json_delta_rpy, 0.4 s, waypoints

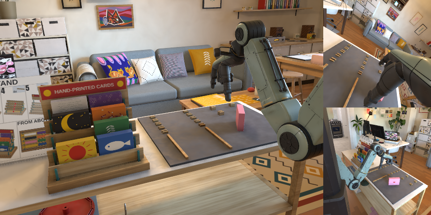R 314 -470 184, 4 -6 -100, 28 -96 7, 82, tips 20 -13 148, 19 125 148, 8 52 90, -13 48 80. Base. Camera 463 467 469, 8 -93 -35, -100 -7 -4

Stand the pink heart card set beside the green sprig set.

{"arm": {"position": {"x": -98.7, "y": -58.8, "z": -44.3}, "rotation": {"roll": 3.1, "pitch": 2.0, "yaw": -22.4}, "thumb": {"thumb_x": 0.1, "thumb_y": 0.0, "thumb_z": -0.4}, "index": {"index_x": 0.0, "index_y": 0.2, "index_z": 0.0}, "middle": {"middle_x": 0.0, "middle_y": 0.0, "middle_z": 0.1}, "ring": {"ring_x": 0.0, "ring_y": 0.0, "ring_z": 0.1}}, "base": {"forward": -0.2, "left": 0.0, "turn_left": 0.0}}
